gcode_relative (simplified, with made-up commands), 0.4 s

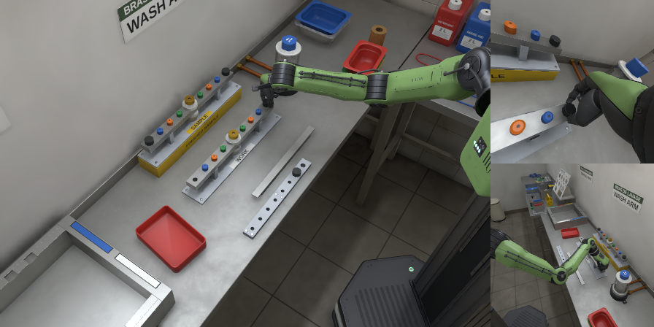R 492 -546 79, 0 0 -100, 4 -100 0, 9, tips 7 29 125, 24 61 126, 6 45 69, -10 41 62. Base. Camera 736 567 1183, -10 -61 -79, -99 14 1

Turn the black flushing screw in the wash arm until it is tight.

G91 G1 X0.0 Y0.0 Z0.0 A0.0 B0.0 C0.0 S0.0
M100 (thumb) 0.7 -8.1 1.0
M100 (index) -4.3 8.4 2.4
